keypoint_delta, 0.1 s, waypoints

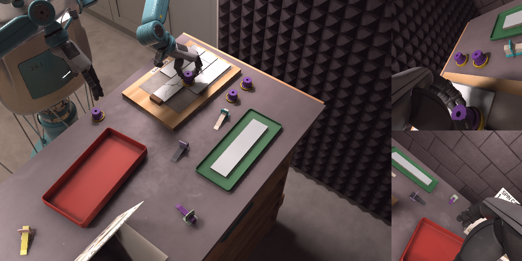R -339 880 866, 0 100 0, 69 0 -73, 96, tips 15 -12 123, 21 106 124, 4 106 125. L -61 1059 1074, 0 100 1, -96 1 -28, 20, tips 15 -28 124, 23 -63 124, 7 -64 124. Base. Camera 1130, -3 79 62, 100 3 0

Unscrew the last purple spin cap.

R500500500 L502499500517501495480501505t503474491i498510497m499512496 B500500500
